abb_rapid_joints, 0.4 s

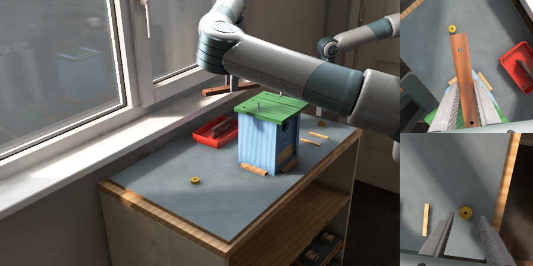R joints 92 73 -108 114 -96 75 -133, 494 -451 83, 0 0 -100, -10 -99 0, 47. L joints 104 15 -90 83 -78 96 -56, 637 16 321, 0 1 -100, 82 -57 0, 27. Torso joints 699. Base. Camera -33 1121 816, 52 -72 -45, -82 -57 -4
T_ROB_R: MoveAbsJ [92.4,73.0,-108.3,113.8,-96.0,74.9,-132.8], vmax, fine, tool0;
T_ROB_R: g_MoveTo 47.4;
T_ROB_L: MoveAbsJ [104.1,14.7,-89.5,82.8,-77.5,95.8,-55.6], vmax, fine, tool0;
T_ROB_L: g_MoveTo 26.8;
Set_torso [699.1];
Set_base [0.0,0.0,0.0];

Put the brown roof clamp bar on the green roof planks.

T_ROB_R: MoveAbsJ [92.2,73.1,-108.3,114.0,-96.3,74.7,-132.5], vmax, fine, tool0;
T_ROB_L: MoveAbsJ [106.0,5.5,-91.8,88.2,-74.4,90.1,-17.4], vmax, fine, tool0;
T_ROB_L: g_MoveTo 16.4;
Set_torso [698.1];
